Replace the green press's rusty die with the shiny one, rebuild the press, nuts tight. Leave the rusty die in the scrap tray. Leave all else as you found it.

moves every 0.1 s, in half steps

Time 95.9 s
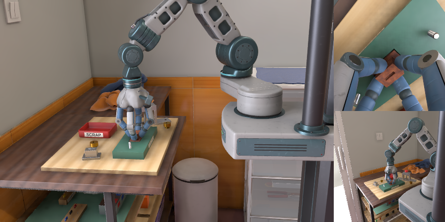C518 R469611532500600500401500516018t500482657i524500658m500519657r476500658e521498550

hold
R499484502
R498462503500502500500
R483442512500510500500
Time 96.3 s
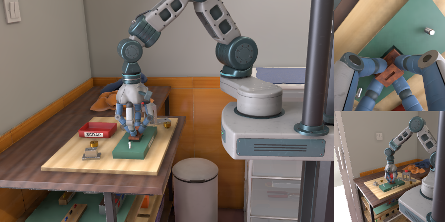C518 R469606533500600500402500518018t500482657i524500658m500519657r476500659e522497550

R465434526500520500500
R444444541500532500500
R433462552500540500500
R425482559500546500500
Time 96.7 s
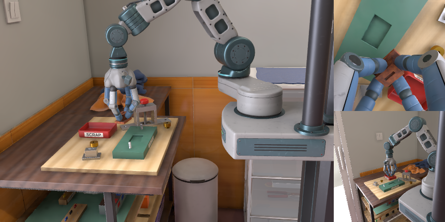C518 R456595542500600500409500542018t500482657i524500658m500519657r476500659e520496554

R421494561500548500500e444532518
R421506561500546500500e441536518
R425514559502544501500e438538516
R431520551502542501500e442538514
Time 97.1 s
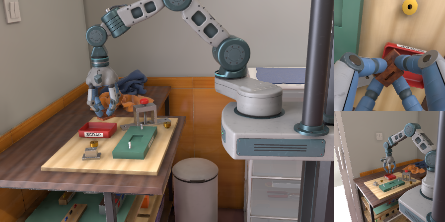C518 R440597555501600500429501570018t500482657i524500658m500519657r476500659e507503558

R442524544500536503500
R457528533500526503500
R473528522502516501500
R487516508
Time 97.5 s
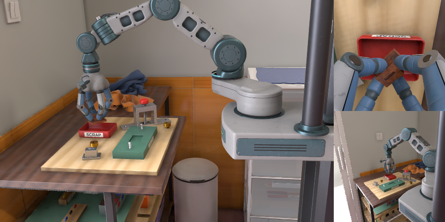C518 R431603561501600500442500581018t500482657i524500658m500519657r476500659e498510560

hold
hold
hold
R499498484499510502500
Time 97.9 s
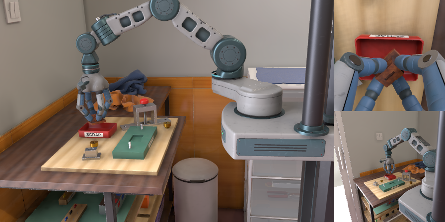C518 R431603561500600500442500582018t500482657i524500658m500519657r476500659e498510560

R495496466499522502500
R492494444500534500500t500519490
R489498429500544500500
R488508423500548500500
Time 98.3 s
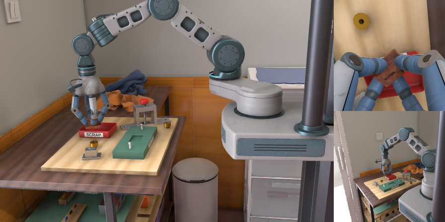C518 R429603548500600500467500594018t500482657i524500658m500519657r476500659e496510555

R491518426500546500500
R492532444500536500500
R495540464500524500500
R499538484500512500500
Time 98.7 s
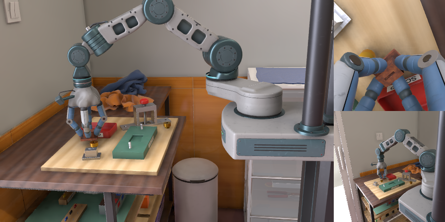C518 R428610538500600500489500599018t500482657i524500658m500519657r476500659e492512548

R499526494e494516498
R500512500e496514502
hold
hold
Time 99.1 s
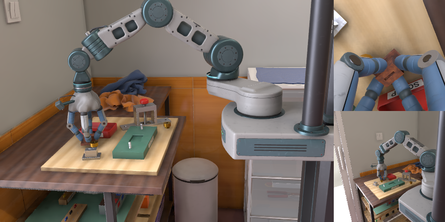C518 R428614537500600500490500600018t500482657i524500658m500519657r476500659e491514547

hold
hold
R500478500
R502456504500498500500
R506434522500486500500
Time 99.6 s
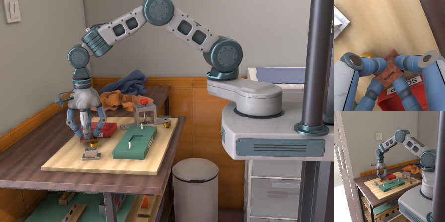C518 R428609538500600500489500599018t500482657i524500658m500519657r476500659e492512548

R508426546500472500500
R511436568500458500500
R513458582500448500500
R512504580500448500500
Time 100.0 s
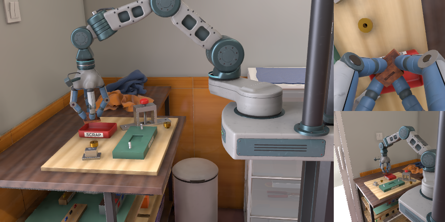C518 R430597551499600500462500592018t500482657i524500658m500519657r476500659e498507555

R512544567501456498500
R507566540501472498500
R503566520500488500500e485534514
R502552507
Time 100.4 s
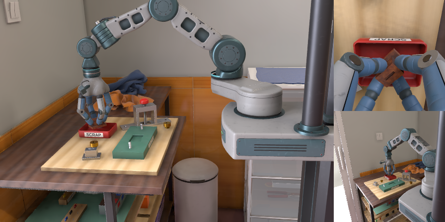C518 R432609561500600500442500581018t500482657i524500658m500519657r476500659e496512560

R502536501
R498516499
R500504500500500500500
hold
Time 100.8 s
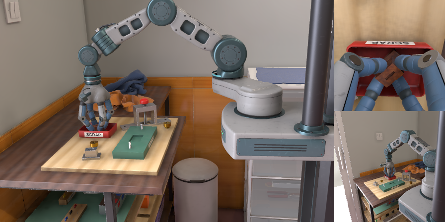C518 R432613561500600500442500581018t500482657i524500658m500519657r476500659e495514560

hold
R500500500t500514493i474499487m500478488r526499487
Rt500505498i491500497m500492497r509500497
Rt500499500i501500500m500501500r499500500
Rt500497500i503500500m500503500r497500500
Rt500495499i505500499m500505499r495500499
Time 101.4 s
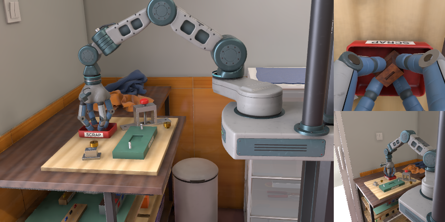C518 R432613561500600500442500581023t500479658i527500659m500521657r473500659e495514560

Rt500485499i512500498m500514499r488500498
Rt500487500i509500499m500512500r491500499
Rt500492500i504500499r496500499
Ri499500500m500503501r501500500
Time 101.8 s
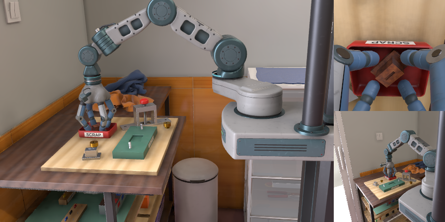C518 R432614561500600500442500581048t500467657i535500657m500533657r465500657e495514560

hold
R500496500
R501480498
R500464493500502500500
R502452471500510500500
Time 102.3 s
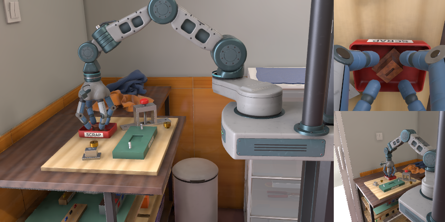C518 R432610560500600500442500582048t500467657i534500658m500534658r466500658e497512560

R502448444500518500500
R506458419500524500500
R506472406500528500500
R505484404501532498500
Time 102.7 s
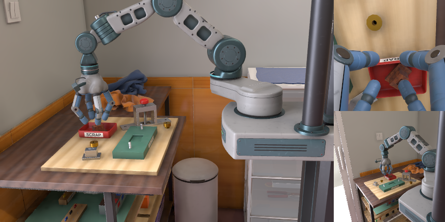C518 R433601545499600500457500590048t500467657i534500658m500534658r466500658e499507552

R505492401500532497500e497498455
R505498401498532499500e495502456
R507504402500532500500e495504454
R506510409500528500500
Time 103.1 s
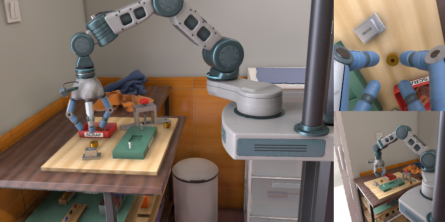C518 R434600524500600500480500598048t500467657i534500658m500534658r466500658e498507542

R505516421500524500500
R502522444500520500500
R502524464500512500500
R500514483499506502500
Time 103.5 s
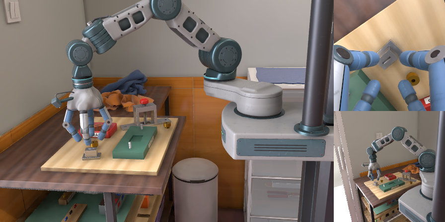C518 R435604511500600501494499600048t500467657i534500658m500534658r466500658e495509535

R501504496
hold
hold
R500522500
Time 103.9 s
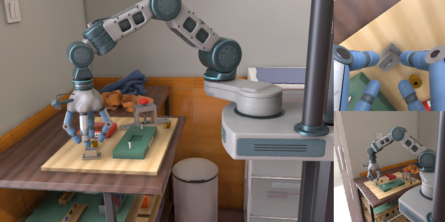C518 R435605510500600500495500600048t500467657i534500658m500534658r466500658e496509535

R501544498
R500550500
R500538500
R500520500
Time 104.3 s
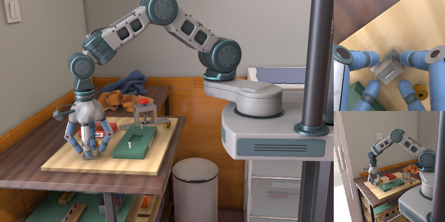C518 R435614510500600500495500600048t500467657i534500658m500534658r466500658e493512534

R500506500
hold
Rt500505501i494500500m500494500r506500500
R500500500t500511501i488500500m500488500r512500500
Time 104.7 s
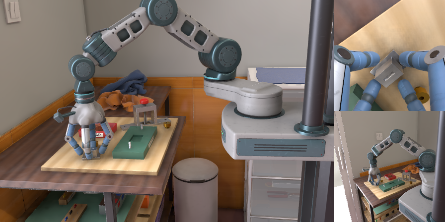C518 R435615510500600500495500600043t500469658i531500658m500531658r469500658e493512533

Rt500511500i488500500m500488500r512500500
Rt500513500i487500500m500487500r513500500
Rt500502499i496500498m500498498r504500498
R500502500t500505496i487500493m500491494r513500493
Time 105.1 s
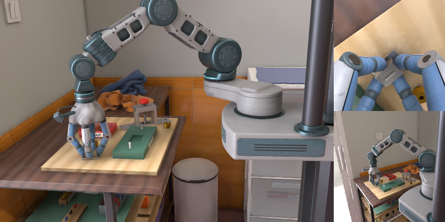C518 R435615510500600500495500600023t500479658i526500659m500521657r474500659e493512534

Rt500511492i476500485m500482488r524500485
Rt500515490i470500482m500477485r530500482
Rt500514492i471500483m500479487r529500483
Rt500513493
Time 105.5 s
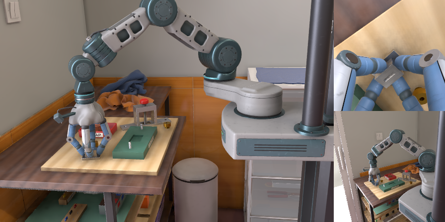C518 R435615510500600500495500600018t500481655i524500657m500518655r476500657e492513533

Rm500480488
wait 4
R500496500
hold
hold
hold
R502476501500498500500
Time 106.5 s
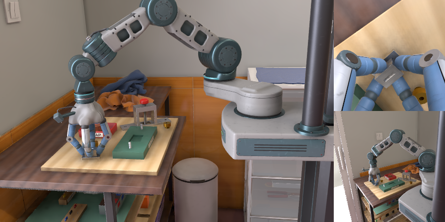C518 R435615510500600500495500600018t500481655i524500657m500518655r476500657e493512533

R508454503500492500500
R525438514500474500500
R539436525500456500500
R549448532498444499500
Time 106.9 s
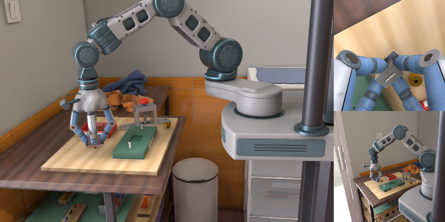C518 R440604513499600500477500597018t500481655i524500657m500518655r476500657e500505537

R553466535500440497500
R555480537501438498500
R555486534500438500500
R555494534500438500500e551486529
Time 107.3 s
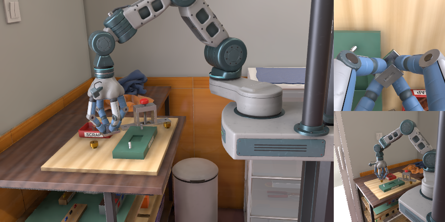C518 R450599520500600500441500581018t500481655i524500657m500518655r476500657e511499544

R555500534501438498500
R556504535501438498500
R553510533500440500500
R547516531501446498500
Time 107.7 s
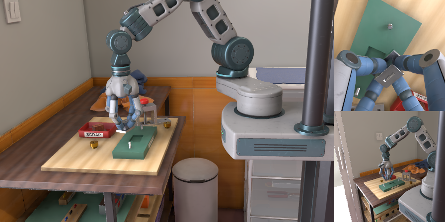C518 R461599527499600500411499546018t500481655i524500657m500518655r476500657e521496549

R541520526501454498500t500512494
R525524517498468499500
R516524509498482499500
R506514505
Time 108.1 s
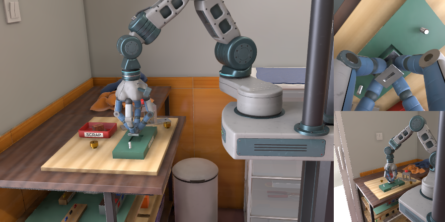C518 R469605532500600499401500517018t500481655i524500657m500518655r476500657e523496551

hold
R500498500
hold
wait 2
R498506499
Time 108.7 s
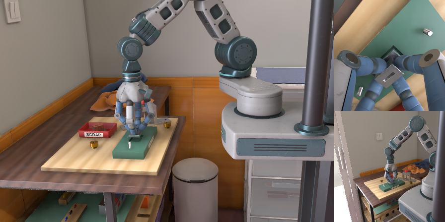C518 R469606532500600500401500517018t500481655i524500657m500518655r476500657e523496550

R498514499500498500500
R500514500
R500510500
R500508500i471499483r529499483
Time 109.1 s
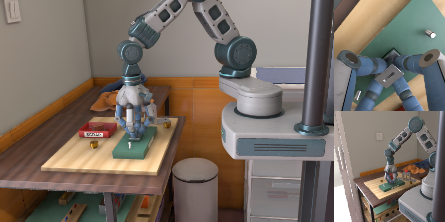C518 R469609532500600500401500516018t500481655i524500657m500518655r476500657e521497550

R500510500
R500510500
R500510500
R500506500
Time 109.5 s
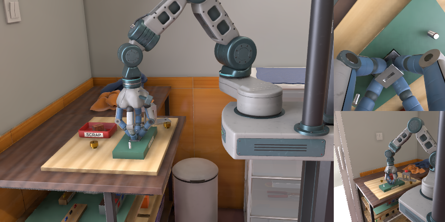C518 R469611532500600500401500516018t500481655i524500657m500518655r476500657e520498550

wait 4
R500500500
hold
hold
R500502500t500506498i485499493m500490495r516499493
Rt500501500i499500500m500499500r499500500
Rt500498500i502500500m500502500r498500500
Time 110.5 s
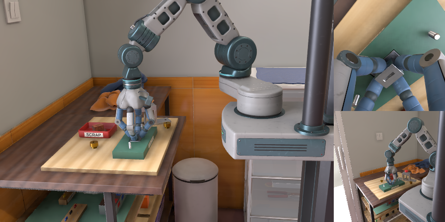C518 R469611532500600500401500516020t500480656i525500657m500519655r474500657e520498549

Rt500496500i504500500m500504500r496500500
Rt500490500i508500499m500510500r493500499
Rt500489501i508500500m500512502r492500500
Ri505500500r495500500
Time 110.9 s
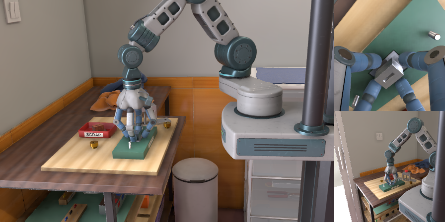C518 R469612532500600500401500516040t500469656i533500657m500529656r467500657e520498549

Rt500496502m500506502
R500490500t500487501i511500500m500514501r487500500
R500472500t500476501i523500501m500525501r472500500
R501454516500510500500i522500500r477500500
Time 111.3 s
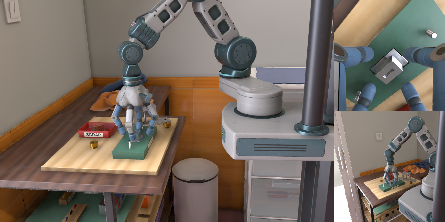C518 R469608532500600500401500517076t500451658i547500658m500547658r450500658e521497550

R503442542500528500500m500515500r487500500
R508440566500542500500
R511444578500550500500
R512448584501554498500t500499500
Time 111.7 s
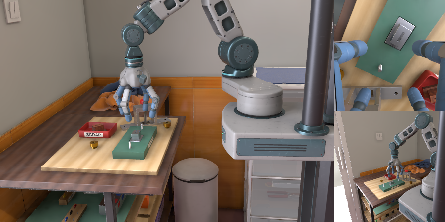C518 R470597544500600499409500542093t500444658i557500657m500556658r443500658e530492557

R509452587501556498500
R508456589500556500500
R510460590500556500500
R510466586501554498500
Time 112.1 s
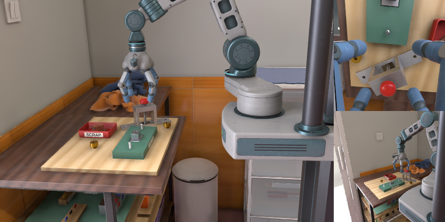C518 R473586566500600499439500579094t500443658i557500657m500556658r443500658e537490563

R509474577501550498500e517504523
R507488563500540500500
R508502549502530501500
R503508530502518501500
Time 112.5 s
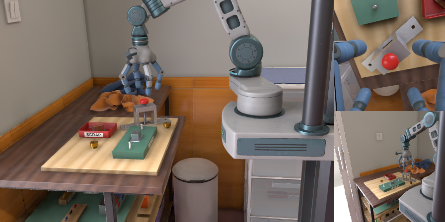C518 R474584578500600500462500593094t500443658i557500657m500556658r443500658e540491568

R499506512500508500500
R500500503
hold
hold
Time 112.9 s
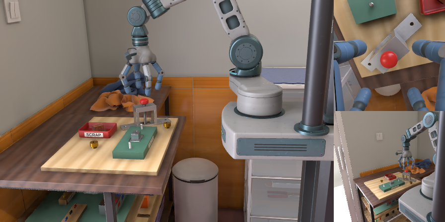C518 R474584579500600500464500593094t500443658i557500657m500556658r443500658e540491568

hold
R501526498
R501552498
R500568500
